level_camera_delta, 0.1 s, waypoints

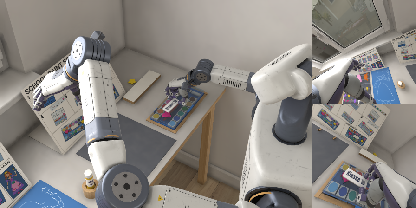R 69 1254 1319, -7 99 -10, -80 1 60, 16, tips 17 25 107, 17 66 108, 6 45 62, -11 42 56, -22 42 51. L -252 792 827, 0 100 0, 98 0 -21, 96, tips 15 12 123, 21 -106 124, 4 -106 125, -13 -107 122, -28 -104 102. Base. Camera 1310, -1 69 72, 100 1 0

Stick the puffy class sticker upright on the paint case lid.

R524513557499491502484t500513494i503483491m500500500r501500500l501499501 L500500500 B500500500
